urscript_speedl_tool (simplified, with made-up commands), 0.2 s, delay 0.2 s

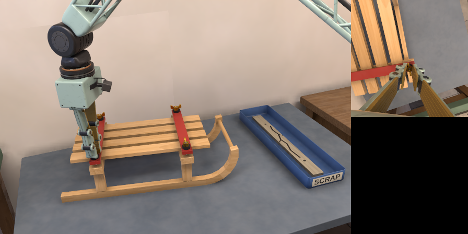R -278 570 896, 0 100 1, -20 1 -98, 17. Base. Camera 764, -3 47 88, 100 5 0

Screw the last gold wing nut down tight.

speedl(in_tool([0.000, 0.000, 0.000, 0.00, -0.01, -1.46]), a=5)
rq_move(186)
set_base([0.000, 0.000, 0.00])
